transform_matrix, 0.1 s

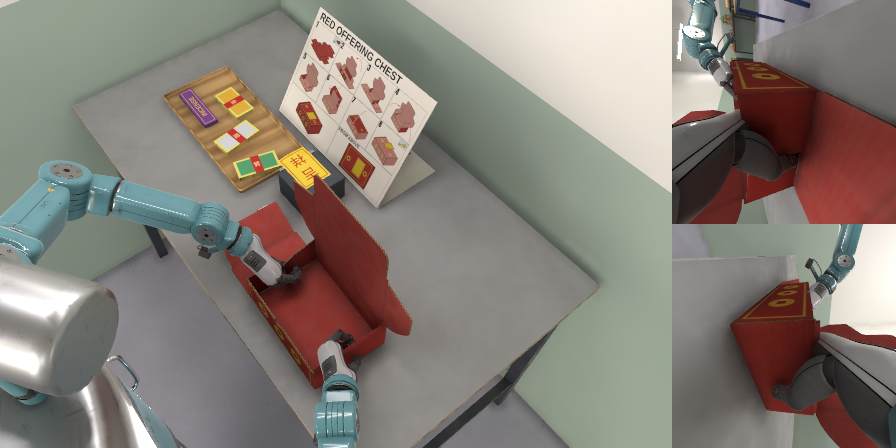R 513 -61 39, 68 6 -73, 10 98 17, 10, tips 13 37 123, 20 61 125, 4 62 124. L 533 183 22, 67 -3 -74, 10 99 5, 0, tips 19 -42 123, 20 -54 125, 4 -53 123. Base. Camera 207 -404 1173, 35 45 -83, 78 -62 -1
right matrix: -0.728 0.099 0.678 0.513 0.185 0.981 0.055 -0.061 -0.660 0.166 -0.733 0.039; gripper: 0.010; thumb: 0.013 0.037 0.123; index: 0.020 0.061 0.125; middle: 0.004 0.062 0.124
left matrix: -0.738 0.096 0.668 0.533 0.105 0.994 -0.027 0.183 -0.666 0.050 -0.744 0.022; gripper: 0.000; thumb: 0.019 -0.042 0.123; index: 0.020 -0.054 0.125; middle: 0.004 -0.053 0.123
base: 0.000 0.000 0.000

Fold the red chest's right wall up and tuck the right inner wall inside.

right matrix: -0.722 0.073 0.688 0.515 0.229 0.964 0.138 -0.064 -0.652 0.257 -0.713 0.040; gripper: 0.000; thumb: 0.018 0.060 0.113; index: 0.020 0.045 0.118; middle: 0.004 0.058 0.122
left matrix: -0.729 0.101 0.677 0.533 0.105 0.994 -0.035 0.183 -0.677 0.046 -0.735 0.019; thumb: 0.022 -0.067 0.110; index: 0.020 -0.040 0.119; middle: 0.005 -0.043 0.118
